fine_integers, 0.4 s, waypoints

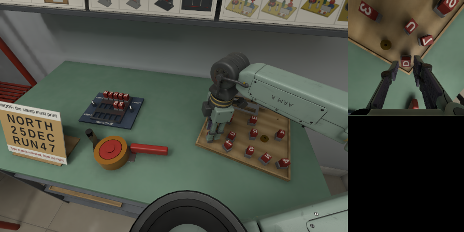R 582 -45 869, -1 0 -100, -94 -35 1, 34. Base. Head 12 49. Camera 232 16 1335, 64 14 -76, 21 -98 0
58239,-4546,86933,25785,-17853,-58,3397,0,0,0,2100,8634

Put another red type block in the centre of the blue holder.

58252,-4574,84828,25844,-17785,-23,3398,-2,-1,0,2104,8626
